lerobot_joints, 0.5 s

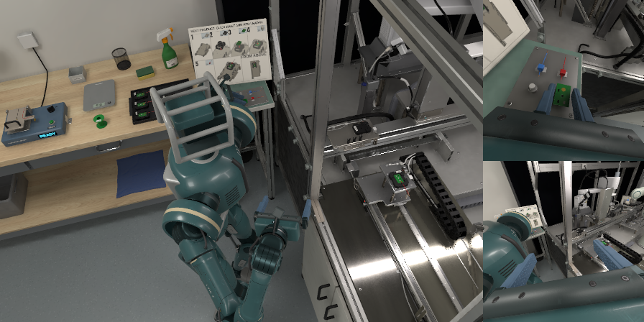R joints 57 42 -2 120 -57 85 -18, 327 -141 432, 3 96 -28, 99 1 15, 110. L joints -37 6 108 91 -96 87 -65, -59 646 26, 70 38 -60, 48 -88 0, 32. Torso joints 476. Base. Camera 450 -717 1368, -24 58 -78, 96 27 -9
{"right_j1.pos": 57.5, "right_j2.pos": 42.2, "right_j3.pos": -1.8, "right_j4.pos": 120.2, "right_j5.pos": -57.2, "right_j6.pos": 85.0, "right_j7.pos": -18.0, "right_grip.pos": 100, "left_j1.pos": -37.2, "left_j2.pos": 6.3, "left_j3.pos": 108.4, "left_j4.pos": 91.1, "left_j5.pos": -95.8, "left_j6.pos": 86.5, "left_j7.pos": -65.5, "left_grip.pos": 29, "t1.pos": 475.7, "forward.pos": 0.0, "left.pos": 0.0, "turn_left.pos": 0.0}

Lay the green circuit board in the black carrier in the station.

{"right_j1.pos": 57.5, "right_j2.pos": 42.2, "right_j3.pos": -1.8, "right_j4.pos": 120.1, "right_j5.pos": -57.1, "right_j6.pos": 85.0, "right_j7.pos": -18.0, "right_grip.pos": 100, "left_j1.pos": -37.3, "left_j2.pos": 6.8, "left_j3.pos": 109.5, "left_j4.pos": 94.1, "left_j5.pos": -96.0, "left_j6.pos": 88.0, "left_j7.pos": -62.2, "left_grip.pos": 17, "t1.pos": 475.3, "forward.pos": -0.1, "left.pos": 0.0, "turn_left.pos": 0.0}
